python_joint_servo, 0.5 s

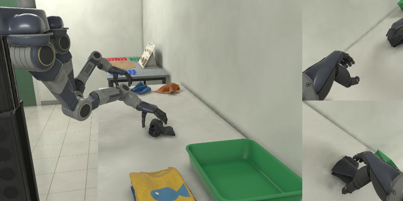R joints -58 41 11 43 -57 -65 77, 533 156 848, 24 -5 -97, 95 -22 24, 96, tips 15 -12 123, 21 106 124, 4 106 125, -13 107 121, -27 102 103. L joints 53 15 5 107 43 -91 -49, 406 442 982, 26 -2 -97, -96 6 -26, 44, tips 15 -17 124, 21 -76 125, 4 -76 126, -12 -77 121, -27 -79 110. Torso joints 650. Base. Camera 300 -1071 1377, 17 94 -31, 98 -18 -1
right.servo_j([-1.005, 0.723, 0.198, 0.755, -0.998, -1.138, 1.344])
right.gripper.move(0.096)
right.move_thumb(0.015, -0.012, 0.123)
right.move_index(0.021, 0.106, 0.124)
right.move_middle(0.004, 0.106, 0.125)
right.move_ring(-0.013, 0.107, 0.121)
right.move_little(-0.027, 0.102, 0.103)
left.servo_j([0.926, 0.265, 0.095, 1.872, 0.749, -1.591, -0.849])
left.gripper.move(0.044)
left.move_thumb(0.015, -0.017, 0.124)
left.move_index(0.021, -0.076, 0.125)
left.move_middle(0.004, -0.076, 0.126)
left.move_ring(-0.012, -0.077, 0.121)
left.move_little(-0.027, -0.079, 0.110)
torso.move(0.650)
base.move(0.000, 0.000, 0.000)

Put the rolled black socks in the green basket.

right.servo_j([-0.988, 0.733, 0.200, 0.686, -0.989, -1.096, 1.376])
right.move_thumb(0.015, -0.013, 0.123)
right.move_little(-0.029, 0.104, 0.102)
left.gripper.move(0.045)
left.move_index(0.021, -0.077, 0.125)
left.move_middle(0.004, -0.077, 0.125)
left.move_ring(-0.013, -0.076, 0.122)
left.move_little(-0.027, -0.079, 0.109)
